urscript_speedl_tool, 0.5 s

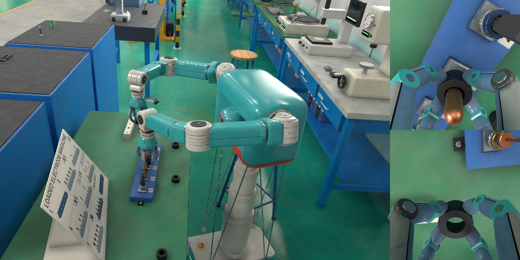R -223 794 1410, 0 100 -1, -78 0 -63, 28, tips 0 -20 122, 21 0 122, 0 22 122, -21 0 122. L -152 869 1188, -1 100 1, 26 -1 97, 29, tips 0 21 123, 21 0 122, 0 -22 123, -21 0 123. Base. Camera 936, 3 51 86, 100 -7 0

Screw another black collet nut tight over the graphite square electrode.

speedl(in_tool([0.000, 0.000, 0.000, 0.00, 0.00, 0.00]), a=5) # right
rq_move(227) # right
set_thumb([0.000, 0.000, 0.000]) # right
set_index([0.000, 0.000, 0.000]) # right
set_middle([0.000, 0.000, 0.000]) # right
set_ring([0.000, 0.000, 0.000]) # right
speedl(in_tool([0.001, 0.000, 0.000, -0.02, 0.00, 2.08]), a=5) # left
rq_move(226) # left
set_thumb([0.000, 0.000, 0.000]) # left
set_index([0.000, 0.000, 0.000]) # left
set_middle([0.000, 0.000, 0.000]) # left
set_ring([0.000, 0.000, 0.000]) # left
set_base([0.000, 0.000, 0.000])
